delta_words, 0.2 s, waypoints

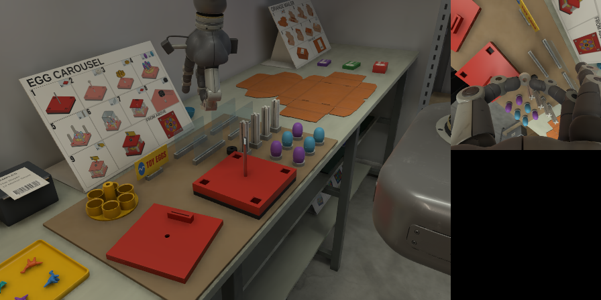R -61 328 832, -11 99 5, -25 -8 96, 15, tips 0 -22 158, 30 100 174, 0 16 160, -30 100 174. Base. Camera 1314, -2 48 88, 100 4 0

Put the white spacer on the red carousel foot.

R right 35 down 11 near 38 tipnear 1 ccw 18 tipleft 1 close 15t500503498i500500500m500494497r500500500
